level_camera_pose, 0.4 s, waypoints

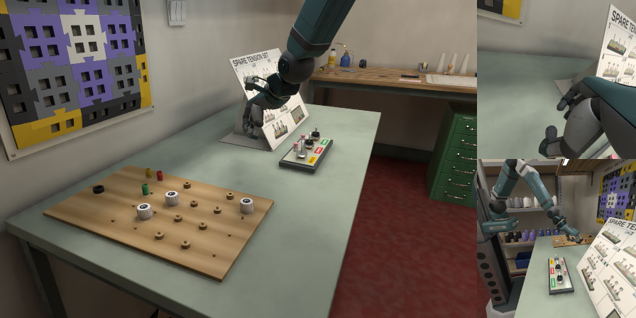R 24 284 756, -28 96 -7, -22 0 97, 19, tips 17 23 106, 17 71 108, 7 44 74. Base. Camera 375, 0 42 91, 100 0 0
R506571439472596493478500597019t500500500i500500500m500500500 B500500500

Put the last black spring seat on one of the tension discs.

R470572423475596487454500589019t500499500
